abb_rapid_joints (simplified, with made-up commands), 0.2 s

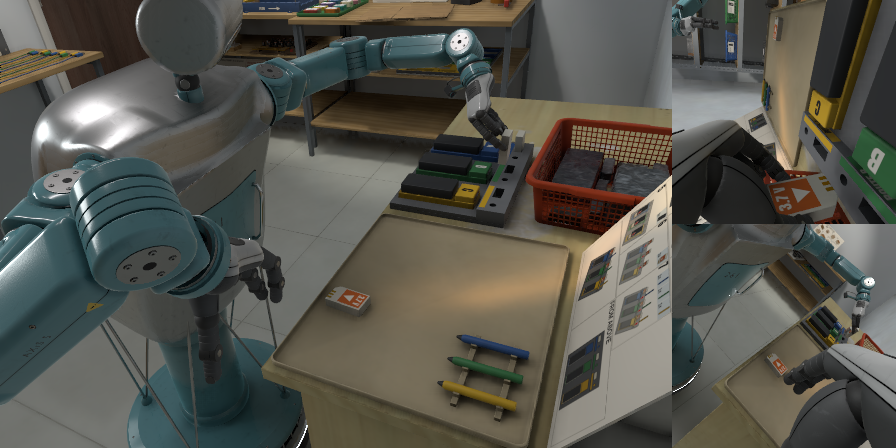R joints 98 69 -44 104 127 -103 -49, 449 -311 951, 0 0 -100, -11 99 0, 96, tips 15 -12 123, 21 106 124, 4 106 125. L joints 87 84 -61 93 129 -58 -107, 593 413 862, 66 -4 -75, 3 100 -3, 19, tips 16 -23 124, 15 -71 125, 6 -45 63. Torso joints 102. Base. Camera 734 -608 1317, -40 74 -54, 90 42 -9
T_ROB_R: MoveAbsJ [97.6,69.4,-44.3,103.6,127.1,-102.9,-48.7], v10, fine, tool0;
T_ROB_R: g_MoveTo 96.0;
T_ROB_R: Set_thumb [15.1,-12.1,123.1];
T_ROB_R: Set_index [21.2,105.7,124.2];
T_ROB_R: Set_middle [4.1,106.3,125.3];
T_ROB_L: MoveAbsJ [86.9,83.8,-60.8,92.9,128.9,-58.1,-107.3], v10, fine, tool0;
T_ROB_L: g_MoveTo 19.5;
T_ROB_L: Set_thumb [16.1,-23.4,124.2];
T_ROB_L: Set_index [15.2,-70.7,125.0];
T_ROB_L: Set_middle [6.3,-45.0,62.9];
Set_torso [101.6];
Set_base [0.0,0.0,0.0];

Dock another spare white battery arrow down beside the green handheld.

T_ROB_R: Set_thumb [15.0,-12.0,123.1];
T_ROB_R: Set_index [21.2,105.6,124.3];
T_ROB_L: MoveAbsJ [82.5,84.5,-61.3,88.2,135.0,-55.4,-119.6], v200, fine, tool0;
T_ROB_L: g_MoveTo 4.3;
T_ROB_L: Set_thumb [17.1,-39.0,120.4];
T_ROB_L: Set_index [17.2,-56.5,121.7];
T_ROB_L: Set_middle [6.4,-45.0,62.8];
Set_base [0.1,-0.2,0.0];
